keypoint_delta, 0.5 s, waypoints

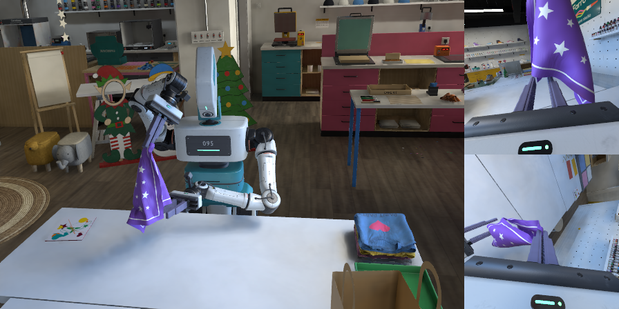R -307 476 1375, -37 69 -62, -64 -67 -37, 3. L -276 737 1371, -43 -9 -90, -90 0 43, 29. Base. Camera 1725, -1 35 94, 100 4 0

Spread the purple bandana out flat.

R499500500504503502498497499 L493498484504501498496501502 B500500500
